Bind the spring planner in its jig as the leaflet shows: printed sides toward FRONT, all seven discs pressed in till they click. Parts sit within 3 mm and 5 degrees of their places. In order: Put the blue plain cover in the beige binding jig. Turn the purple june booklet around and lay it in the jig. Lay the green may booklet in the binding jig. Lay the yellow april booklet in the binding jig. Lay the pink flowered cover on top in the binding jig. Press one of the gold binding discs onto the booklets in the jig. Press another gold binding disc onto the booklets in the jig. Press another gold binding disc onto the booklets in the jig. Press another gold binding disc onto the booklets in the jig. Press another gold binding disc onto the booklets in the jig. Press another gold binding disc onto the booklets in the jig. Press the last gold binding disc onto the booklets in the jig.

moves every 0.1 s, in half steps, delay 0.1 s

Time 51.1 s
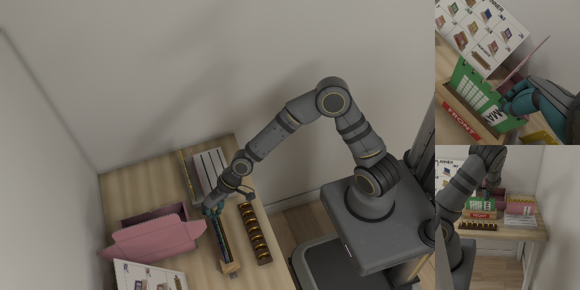C554 R460810408495599485407490464000t513533605i518546605m504545605e547722445

Rt500499500i500501500m500502500
Rt500498499i500502499m500503499
R498496501t500498499i500503499m500504500
R492484514502502501500t500494500i500505500m500507501
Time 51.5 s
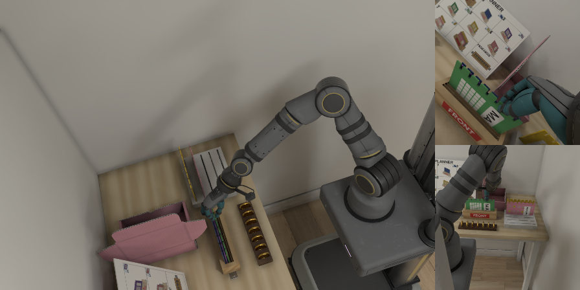C554 R460810408496599485407490464004t513531605i518548605m504548604e547722445

R482470535t500495500i500504500m500504501
R465468567504504501500e503500505
R451474596506504502500
R438482620508504500500
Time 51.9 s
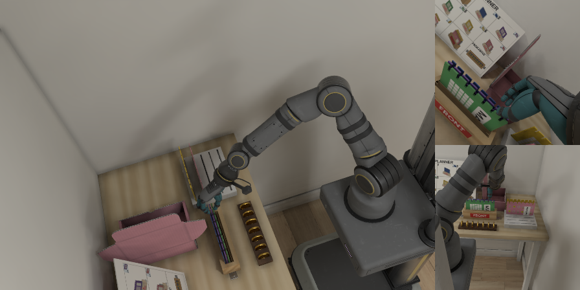C554 R456806416495599487407491465012t513527605i518552605m504552605e548722446

R433488631508504500500
R430490634508506500500
R432492635508506500500e469564543
R432492635510506503500e468576549
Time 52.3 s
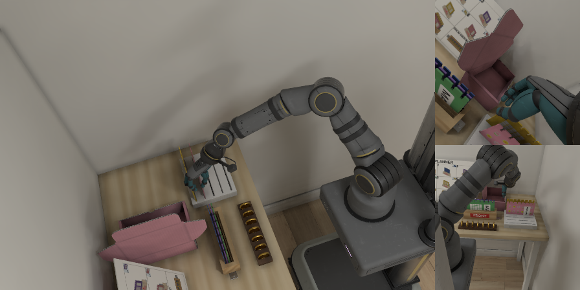C554 R445804437495599491406492467013t513526605i518552605m504552605e543729451

R432492635510506503500e464586546
R436494628510508503500e459586534
R442500615
R457510588506506500500
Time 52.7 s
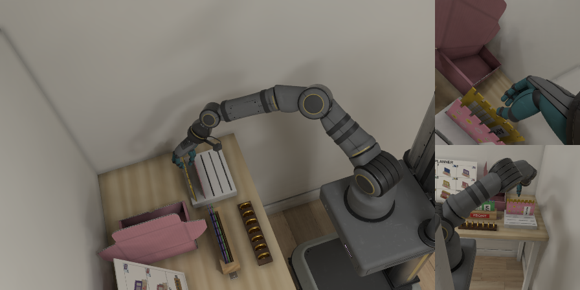C554 R435803457494600496405493469013t513526605i518552605m504552605e537742457

R470516562
R482514535504502501500
R491508516
hold
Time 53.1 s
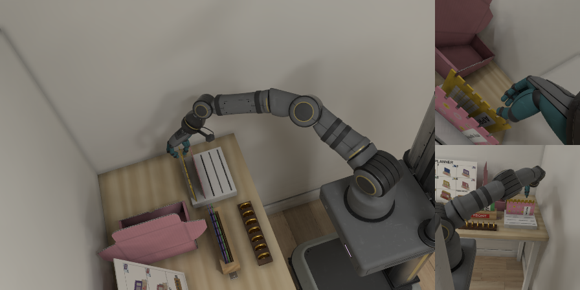C554 R431805465494600497405493470013t513526605i518552605m504552605e533750457

hold
hold
R498516501
R496532505500502500500
R496544505
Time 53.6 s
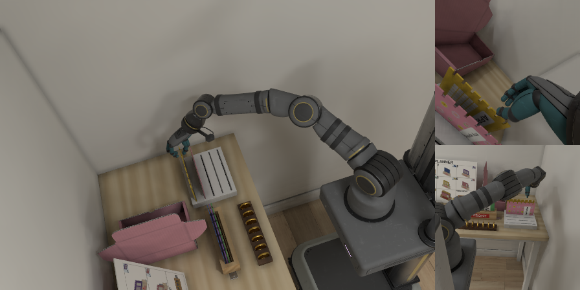C554 R431806465493600498405493471013t513526605i518552605m504552605e533751457

R496546505
R497544503
R499540502t500504500i500498500m500497500
R500528500t500506500i500496500m500495500
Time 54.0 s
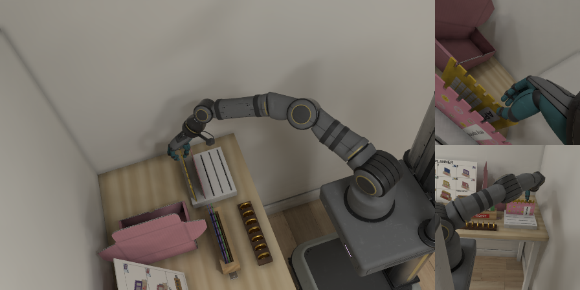C554 R430814466493600498404493471013t513526605i518552605m504552605e532754458

R501518498t500506500m500495500
Rt500506500i500496500m500495500
Rt500505500i500496500m500495500
R500500500t500501500i500496501m500495500
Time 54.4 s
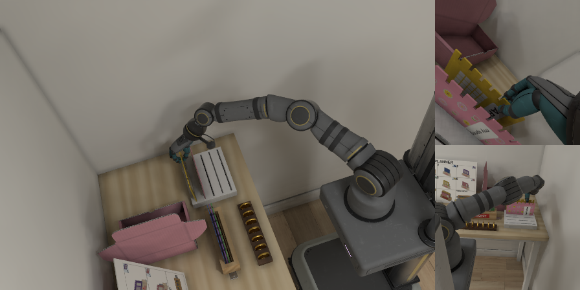C554 R430817466493600498404493471002t513532605i518548605m504547606e532755458

Rt500500499i500495500m500500499
Rt500505499i500499499m500498499
R500496500t501510497i500497498m500497498
R500478500t501513496i499496497m500496498
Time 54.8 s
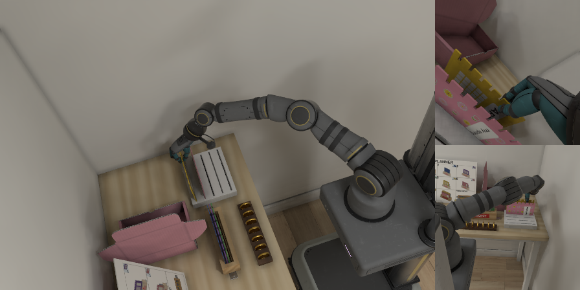C554 R430817466493600498404493471000t513532605i518545606m504545606e532755458

R500452500m500495498
R500418500
R498392499i500495498
R499372498
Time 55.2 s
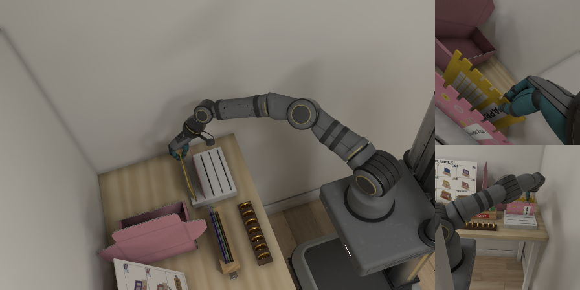C554 R430809466493600498404493471000t513534605i517546605m503545606e533751457

R499366496
R501382498
R501406498
R501442498
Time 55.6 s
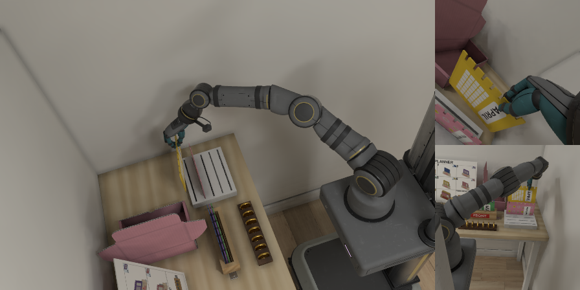C554 R430789466493600498404493471000t513534605i518546605m503544606e532746454

R501470498
hold
R500496500
hold
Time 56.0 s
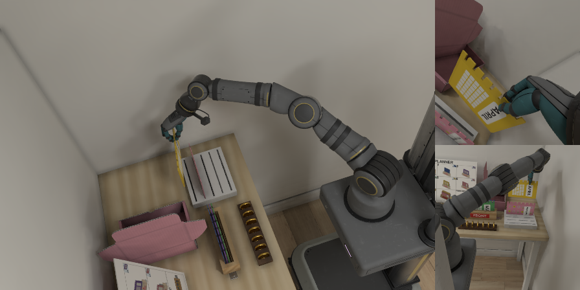C554 R430784466493600498404493471000t513534605i518546605m503544606e532745453

hold
R514498485498498499500
R532498467496496499500
R558498441492494498500
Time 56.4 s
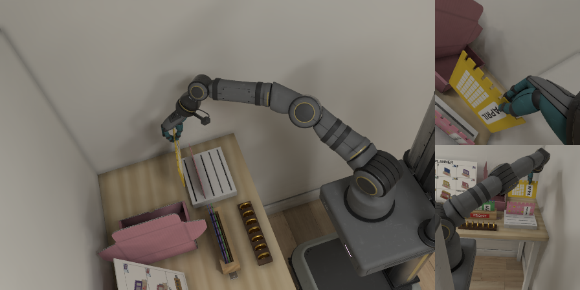C554 R431784465493600497405493471000t513534605i518546605m503544606e532745453

R577500422491490495500
R591500409489488495500
R598500400487488494500
R600500399485488494500t499510496
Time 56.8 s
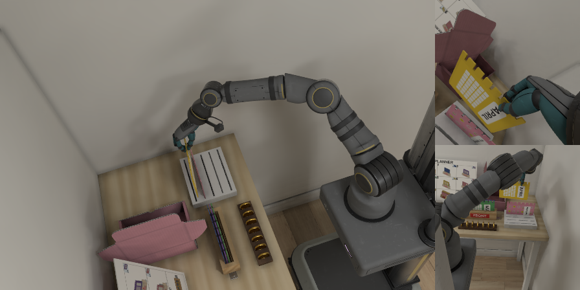C554 R444784452495600492406493466000t513534605i518546605m503544606e548732457

R598502394485488494500
R588502389487488494500
R578502382491490495500
R564504374
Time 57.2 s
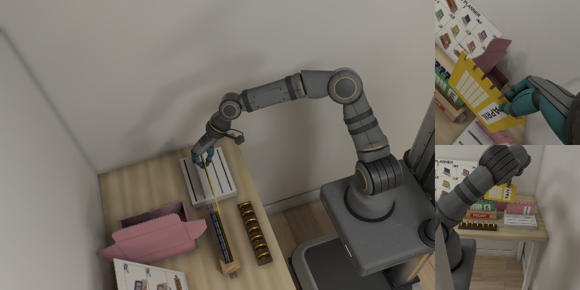C554 R459784435498599485408492461000t513534605i518546605m503544606e559724456

R550512371
R531538388
R514566412
R491580444
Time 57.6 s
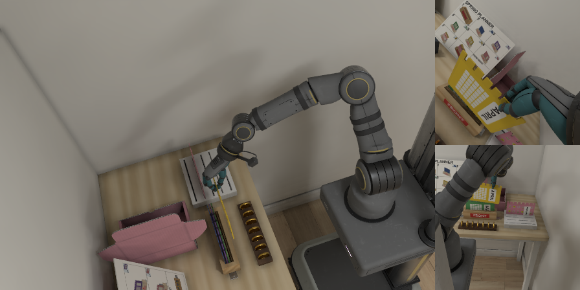C554 R465789416499599484409493460000t513534605i518546605m503544606e561719450

R476580466
R472564482
R476548489
R485528494
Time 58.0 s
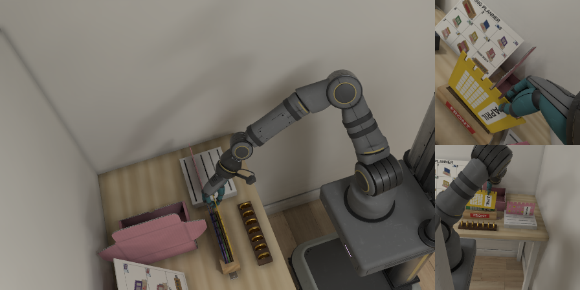C554 R462800412500599484409493460000t513534605i518546605m503544606e553722451

R492514498
hold
R498502501
hold
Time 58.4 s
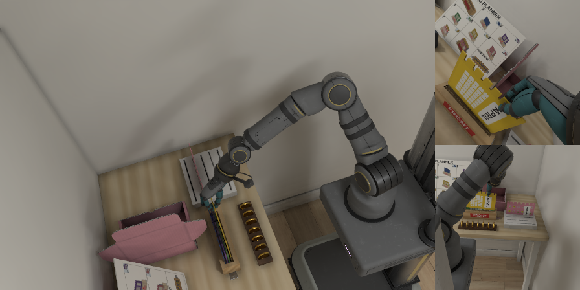C554 R461802412499599484409493460000t513534605i518546605m503544606e552723451

hold
hold
R500502500498502501500
R500506500
R500514500498502501500
